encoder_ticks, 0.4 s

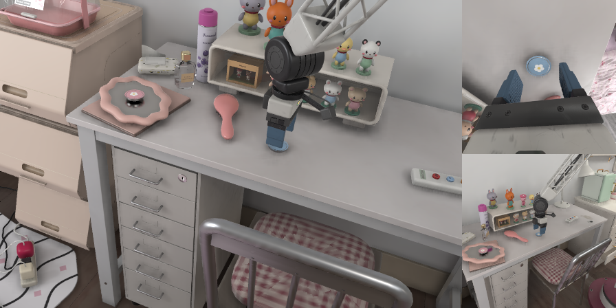R joints -5 17 26 101 0 35 -35, 784 70 43, 0 0 -100, -64 77 0, 66. Camera 75 593 618, 70 -39 -60, -44 -90 8
1989,2247,2347,3201,2053,2446,1648,66

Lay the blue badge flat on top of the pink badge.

1990,2254,2352,3200,2051,2436,1649,66
